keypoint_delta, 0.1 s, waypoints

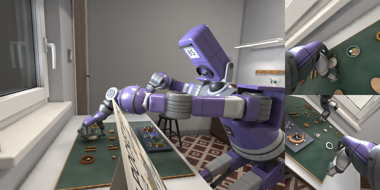R 5 253 980, 0 100 0, -92 0 -38, 29, tips 16 17 107, 16 77 108, 6 43 74, -10 40 66. L -221 319 715, 0 100 0, 95 0 30, 29, tips 16 -17 107, 16 -77 107, 6 -44 74, -10 -40 66. Base. Camera 1114, 0 15 99, 100 -3 0

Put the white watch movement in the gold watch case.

R500500500499500501500500501t500500500i500499500m500500500r500500500 L500500501496499497504499501t500498500i500503500m500500500r500500500 B500500500
